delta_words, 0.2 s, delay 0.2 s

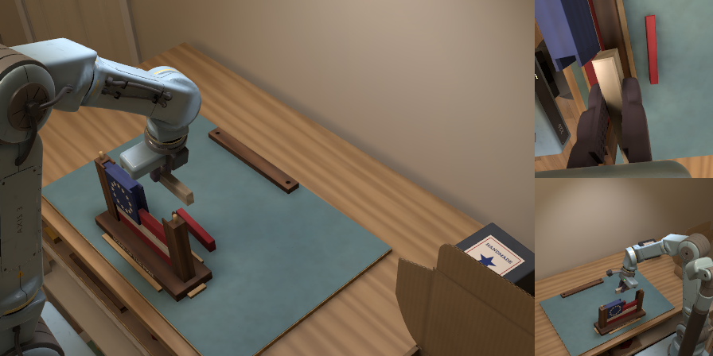R -227 829 954, -21 95 24, 75 -1 66, 12. Camera 1026, -4 67 74, 100 6 0

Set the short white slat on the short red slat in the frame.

R left 12 up 13 near 12 tipaway 0 close 12
